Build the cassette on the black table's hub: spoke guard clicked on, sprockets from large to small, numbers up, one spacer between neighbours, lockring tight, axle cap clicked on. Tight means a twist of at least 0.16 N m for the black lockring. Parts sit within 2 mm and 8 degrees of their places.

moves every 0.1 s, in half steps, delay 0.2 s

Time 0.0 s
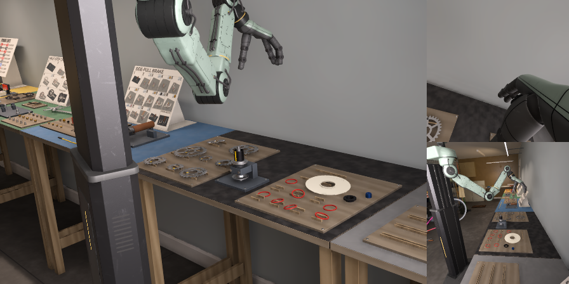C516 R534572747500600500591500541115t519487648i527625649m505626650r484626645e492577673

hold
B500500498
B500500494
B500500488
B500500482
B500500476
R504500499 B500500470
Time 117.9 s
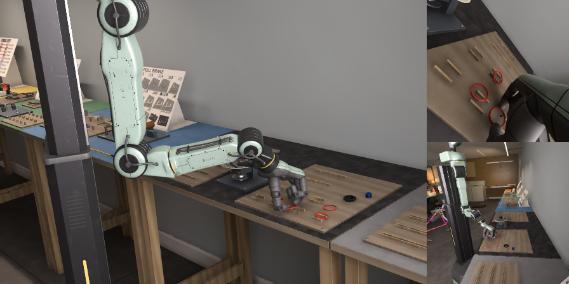C516 R546665631515597480574502567019t522529629i523582630m508552583r487549575e433615629

R498500501t500503499m500501498r500501497
R500496500
R500492500
R500486500
R500482500
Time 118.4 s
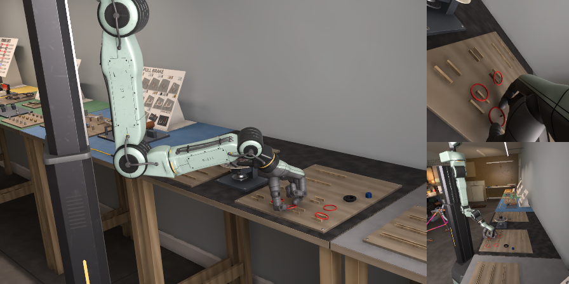C516 R545664631515597480574502567019t522529629i523582630m508553578r487550570e433615629

R500480500
R500480500
R500484500
hold
hold
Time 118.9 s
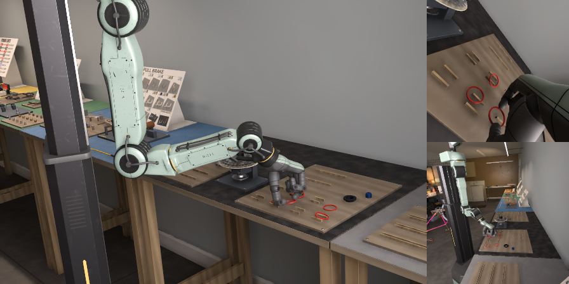C516 R545660631515597480574502567019t522529629i523582630m508553578r487550569e433615629

hold
R491490518
R480476539503500501500
R467462563503498503500
R458454580505498502500
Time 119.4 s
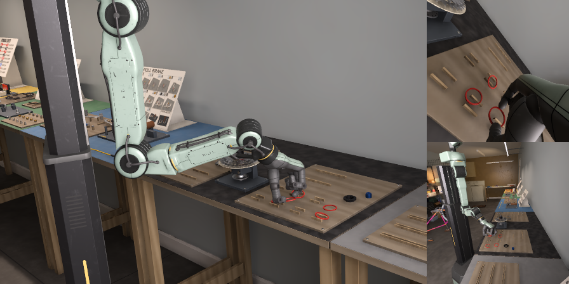C516 R545658631515597480574502567019t522529629i523582630m508553578r487550569e433615629

R453448589508500504500
R452446591508500506500
R452446593510500505500
R452446593510500505500
R453448591510498505500
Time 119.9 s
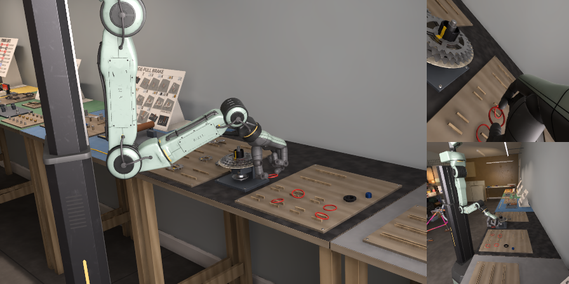C516 R533645654512598485573501568019t522529629i523582630m508553578r487550569e427614626

R455450588513498506500
R458462580513500506500
R463474575511500507500
R465488570511498507500
R466496567510498505500
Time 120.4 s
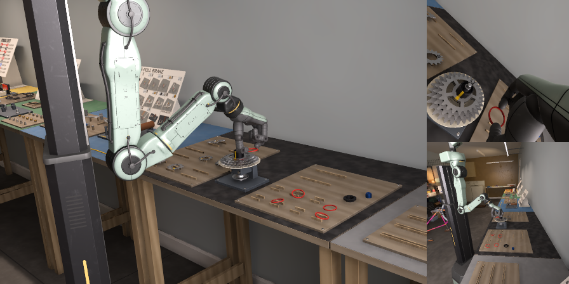C516 R520632678509599494573498568019t522529629i523582630m508553578r487550569e429615623

R471506557510500505500
R477512544510500503500
R487522524508500504500
R496528508506500504500
R500526500
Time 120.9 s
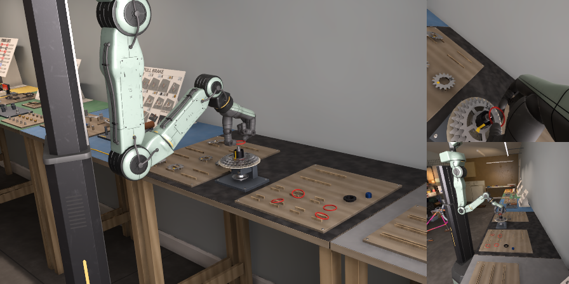C516 R512631694505600501573496568019t522529629i523582630m508553578r487550569e431615622

R502516499
R502508499502500499500
hold
hold
hold
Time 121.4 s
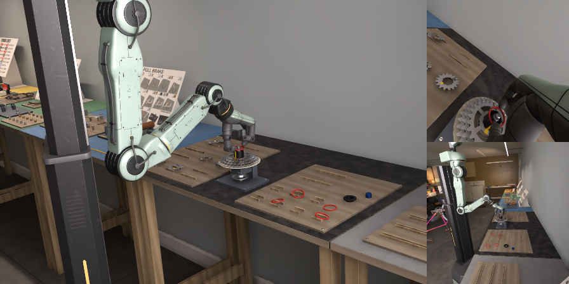C516 R511637697503600505573495568019t522529629i523582630m508553578r487550569e429614620

R500502500497500499500
R498504501495500498500
R498504501497500497500
R500504500
R500504500
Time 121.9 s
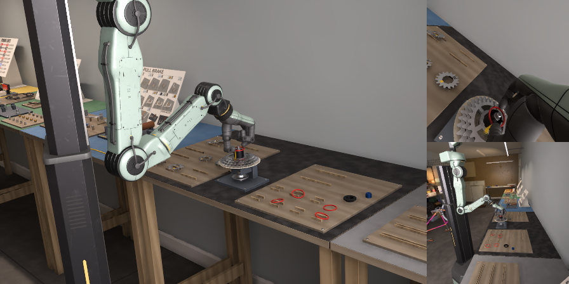C516 R511637696504600503573495568019t522529629i523582630m508553578r487550569e429614620

R500504500
R500504500
R500504500
hold
hold
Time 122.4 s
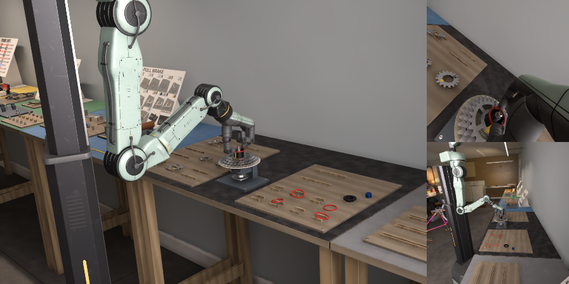C516 R511638696504600503573495568019t522529629i523582630m508553578r487550569e429614619

hold
R500512500
R500522500
R500520500
R499512498
R500506500
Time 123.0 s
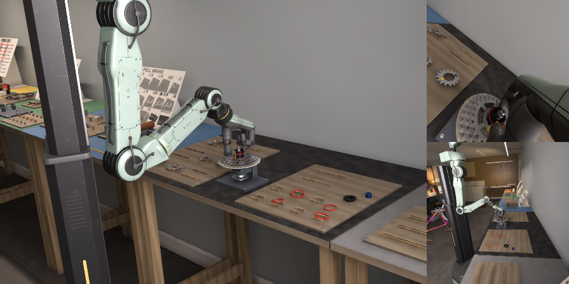C516 R511641696504600503573495568019t522529629i523582630m508553578r487550569e428614619

hold
hold
hold
Rt500501499i500498499
Rt500499500i500499500
Ri500501500
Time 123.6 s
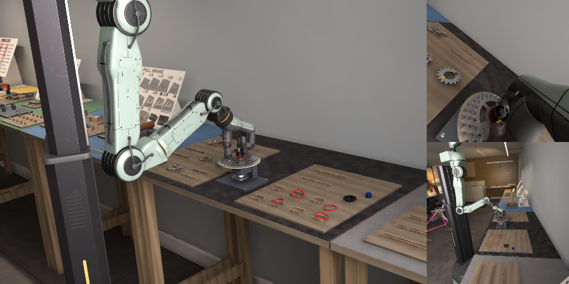C516 R511643697504600503573495568019t522529629i523582630m508553578r487550569e428614618

Rt500499500
Rt500499500i500502500
Rt500498500i500502500
Rt500497500i499504500m500499503r500499503
Rm500499507r500499506
Rt500499500m500500507r500499507
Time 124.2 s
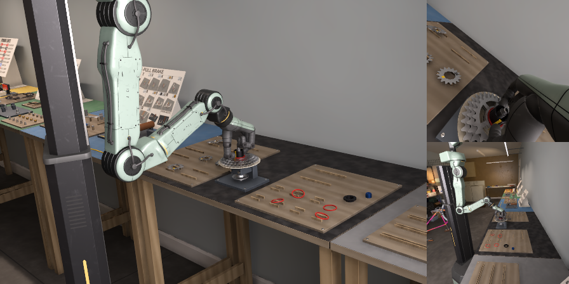C516 R511643696504600503573495568023t522527629i523585630m508553578r487550570e427614618

Rm500500507r500499506
Rr500500504
R500498500m500500503
R500496500r500500501
R500494500
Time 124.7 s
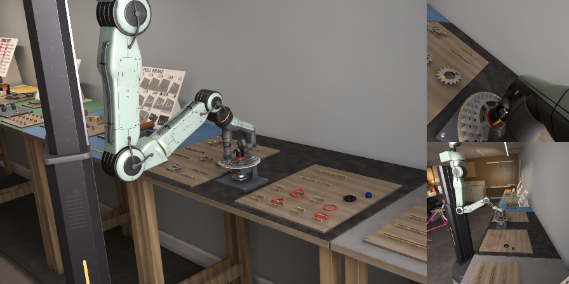C516 R511643696504600503573495568025t522525629i522587630m508552588r487548579e427614618

R500492500
R500486500
R500478500
R500472500
R500466500
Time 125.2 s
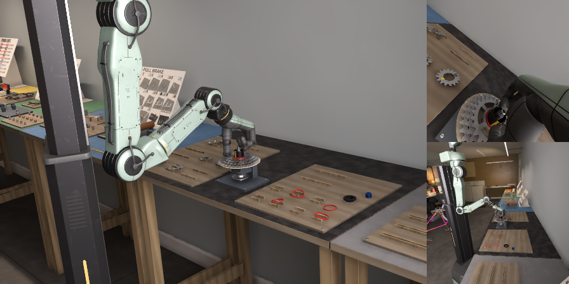C516 R511640696505600503573495568025t522525629i522587630m508553589r487548579e428614619

R500460500
R500464500
R500472500
R500484500
hold
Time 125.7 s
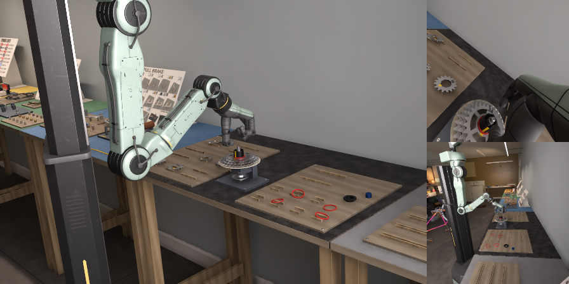C516 R511631696505600503573495568025t522525629i522587630m508553589r487548579e431615621

hold
R500500500
hold
R490500508t500497501i500503501
R472502523500498500500t496493507i498507506
R453504540t496494507i498506507
R436506554498498501500t498497505i499504506
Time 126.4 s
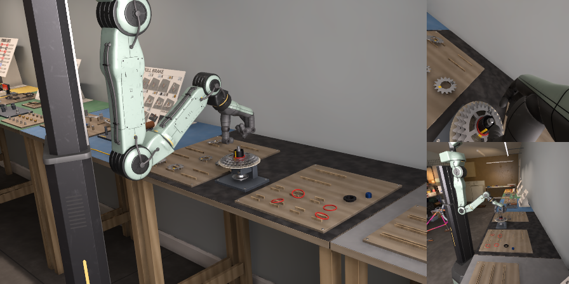C516 R510629697504600503573495568027t522525629i522588631m508553589r487548579e432615622

R426508562499496503500t499499503
R423510565501496502500t500499502i500500501
R424512567501496502500
R421516570501494502500t502499500
R417520572501494502500
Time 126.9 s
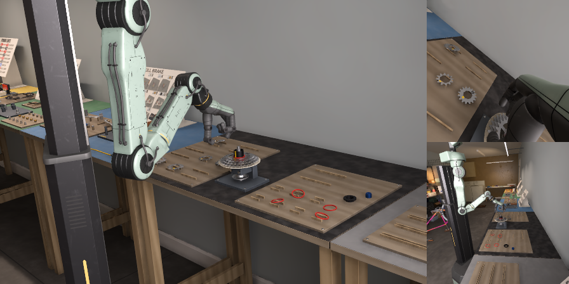C516 R493631712504600502572496570036t518518637i520595639m508553589r487548579e435615620

R412522576499494503500
R409522579499494504500
R409524579501494504500
R409524579501492504500
R409522579499492504500
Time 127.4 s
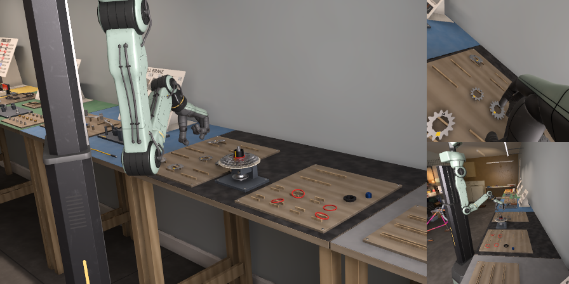C516 R469636732503600501568497573037t520517637i520595639m508553589r487548579e439615629

R411522578499494504500
R415522572501494504500
R424520567501494502500
R437516556501494502500
R450512543501496504500
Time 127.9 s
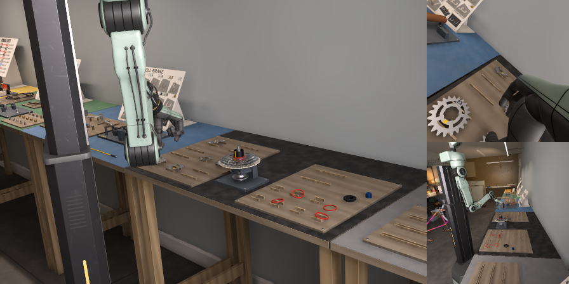C516 R444643753502600500564499577037t520517637i520595639m508553589r487548579e437614646

R464508532501496504500
R478506521501496502500
R489502510
R497500503
hold
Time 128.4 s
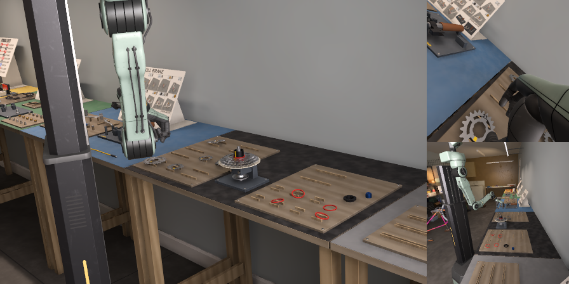C516 R431646764501600500561500579037t520517637i520595639m508553589r487548579e433611656

hold
R500516500
R500534500
R500540500
R502540499501498502500
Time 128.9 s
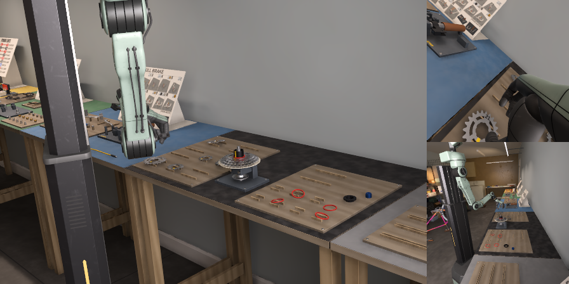C516 R430649765500600500561500580037t520517637i520595639m508553589r487548579e433611656

R502536499
R499530498
R497524499
R500520500
R500514500
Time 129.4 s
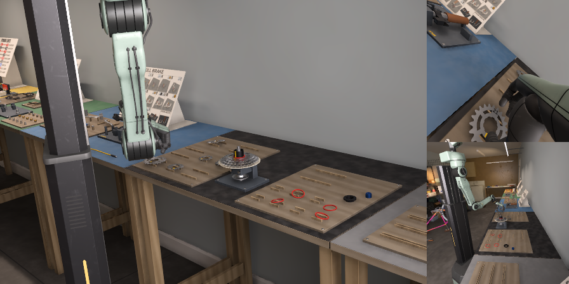C516 R430659765499600500560500580037t520517637i520595639m508553589r487548579e434612654

R500508500
R500504500
hold
hold
R500504500t501503494i501497494
R500506500t502505492i502495492
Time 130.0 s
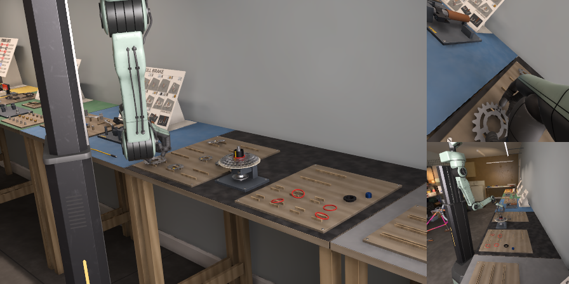C516 R430661765499600500560500580037t520518637i520595639m508553589r487548579e434612654

Rt501504495i501497495
R500502500t498502502i500495502
Rt498504503i500491503m500500496r500500497
Rr500500496
Rt500506499i501492498m500500496
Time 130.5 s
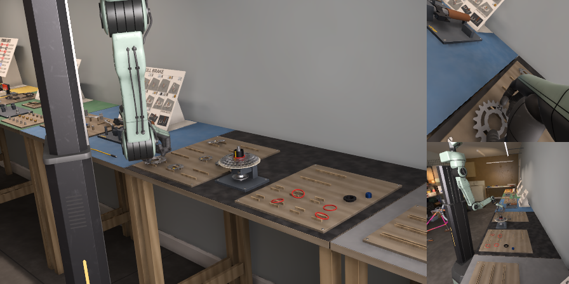C516 R430662765499600500560500580036t521519634i520596635m508553589r487548579e434612654

Rm500500496r500500497
R499504498m500500496r500500497
R499500498
R499494498m500500496r500501497
R500490500
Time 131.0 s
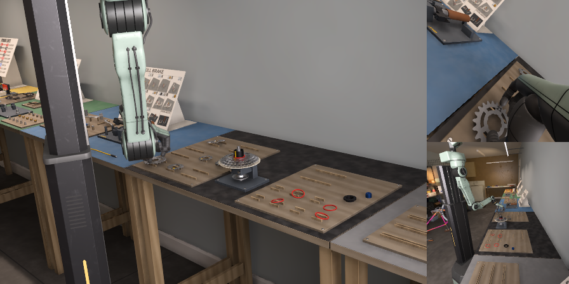C516 R430662765499600500560500580035t521519635i520594636m508553582r487548573e434612654

R500484500m500500497r500501497
R502480499m500501497r500501497
R500478500
R500480500
R500488500r499502499
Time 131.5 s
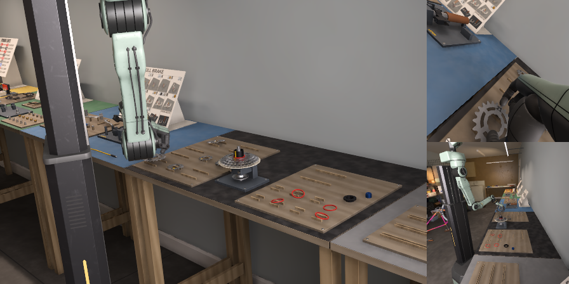C516 R430659765499600500560500580036t521519635i520594636m508553577r487550569e434612654

hold
hold
hold
R516492486500502500500
R538482470
R561474451500502500500
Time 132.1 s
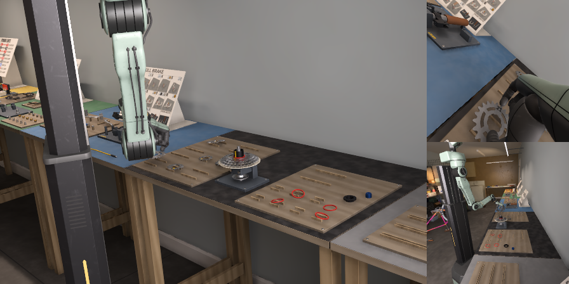C516 R430656765499600500560500580036t521519635i520594636m508554576r486552568e434612654

R577468437
R585464430500504500500
R587462429
R587462429497504499500
R589462428497504499500
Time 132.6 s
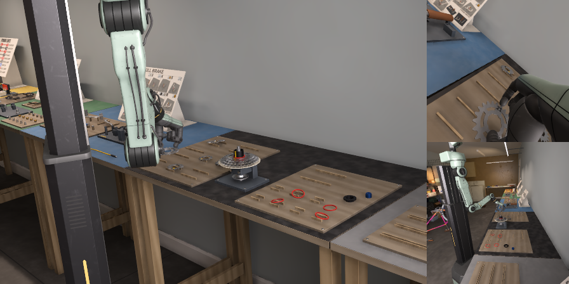C516 R448649751499600501562500579036t521519635i520594636m508554576r486552568e438614641

R589462428499506498500
R589462428499506498500
R589462428497506499500
R588462431
R586466431497504499500
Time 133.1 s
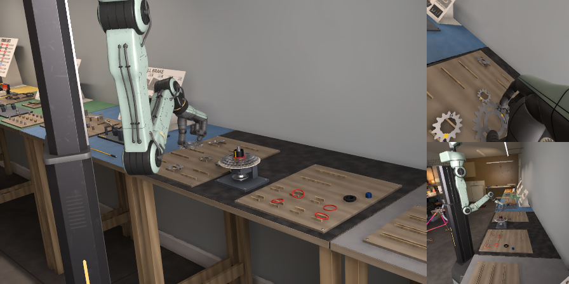C516 R469639733499600501565500576036t521519635i520594636m508554576r486552568e439615628

R586470431499506498500
R583476435499506498500
R577482437497506499500
R571488443497506499500
R565496450
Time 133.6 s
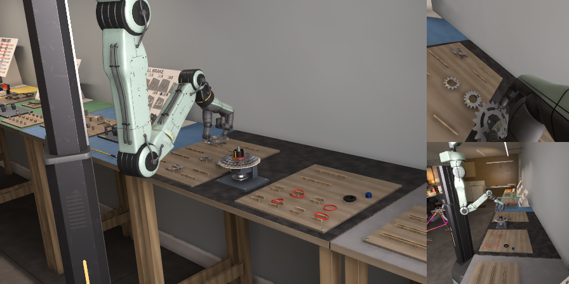C516 R496629712499600501568500573036t521519635i520594636m508554576r486552568e437615625

R553506458499504498500
R540514469500504500500
R523524481498504501500
R509530495497504499500
R500526500
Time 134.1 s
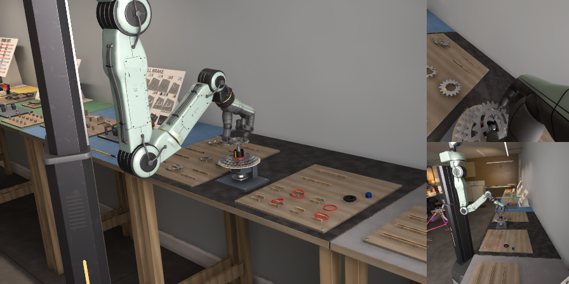C516 R511629699499600501571500571036t521519635i520594636m508554576r486552568e437615626

R498516501
R500508500
hold
hold
hold
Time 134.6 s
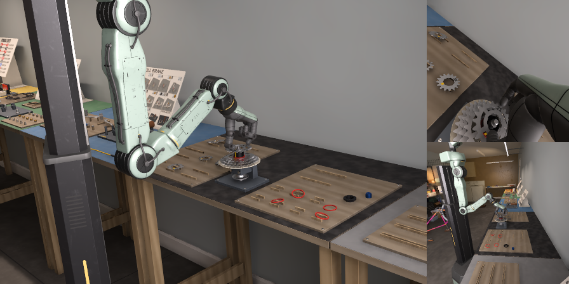C516 R513635699499600500572501569036t521519635i520594636m508554576r486552568e435615625

R499502498502500499500
R499504498
R500504500
R500504500
R500504500
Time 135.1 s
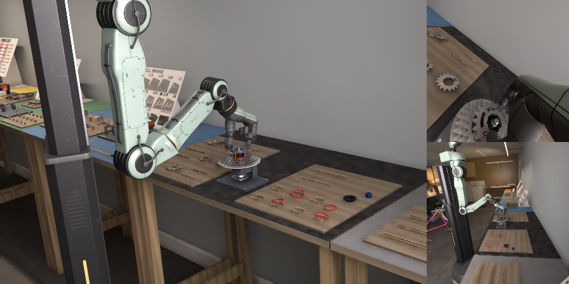C516 R513636698499600501572500569036t521519635i520594636m508554576r486552568e435615624

R500504500
R500504500
hold
R500502500
hold
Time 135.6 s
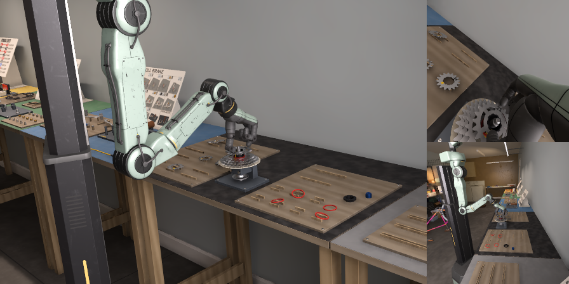C516 R513637699499600501572500569036t521519635i520594636m508554576r486552568e434615624

hold
hold
R499510498
R499520498
R500520500
R500512500
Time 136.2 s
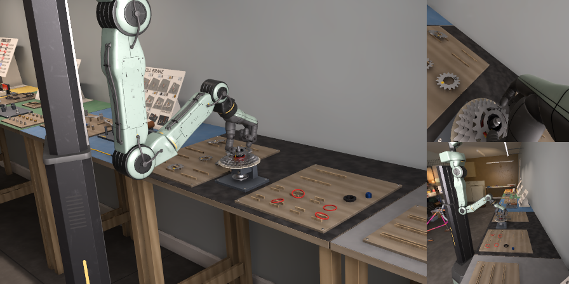C516 R513638698499600501572500569036t521519635i520594636m508554576r486552568e434615624

R500504500
hold
R500500500
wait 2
Rt500504500i501495500m500500503r501499502
Rt500501502i500498502m500498508r501497508
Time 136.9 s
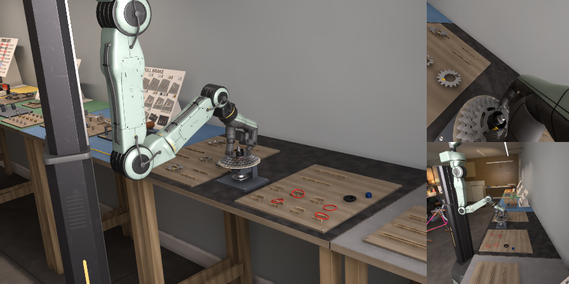C516 R513641698499600501572500569036t521519635i520594636m508554576r486552568e433615623

Rt499498503i499501503m500499508r500499508
Ri499501503m500500507r500498508
R500500500m500500506r500499505
R500500500t499498501i500501501
R500498500
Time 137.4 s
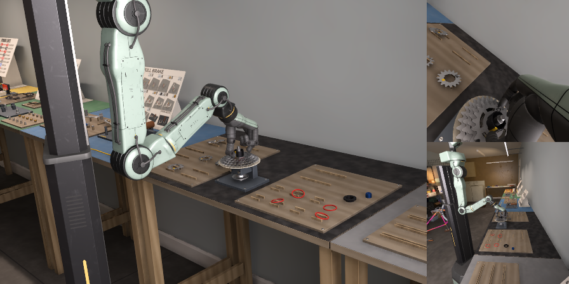C516 R513641699499600501572500569037t520518638i520595639m508552586r487549578e433615623

R500494500
R500488500t500498500
R500482500t501500500i500499500
R500470500
R500460500
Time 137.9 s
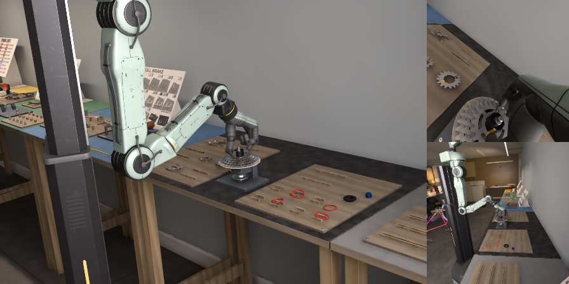C516 R513639699499600501572500569039t520516638i520596640m508552589r487549579e433615623

R500460500i500500499
R500468500
R500482500
R500494500
hold
